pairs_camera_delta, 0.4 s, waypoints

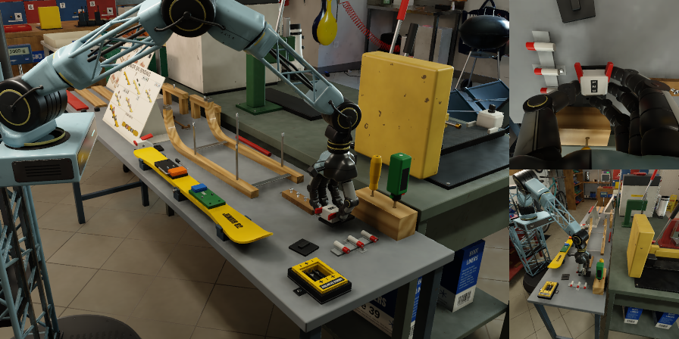R 222 109 1394, 0 92 40, -54 -34 77, 41, tips 0 -33 175, 30 33 178, 0 31 178, -30 2 175. Base. Camera 722, 0 -92 -40

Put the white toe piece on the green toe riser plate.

position x=+0 y=-8 z=-4 rotation rx=+0.0 ry=-0.1 rz=+0.2 grip=-15 thumb thumb_x=+0 thumb_y=+19 thumb_z=-6 index index_x=+0 index_y=-12 index_z=-3 middle middle_x=+0 middle_y=-15 middle_z=-4 ring ring_x=+0 ring_y=-3 ring_z=-2 | base forward=+0 left=+0 turn_left=+0.0
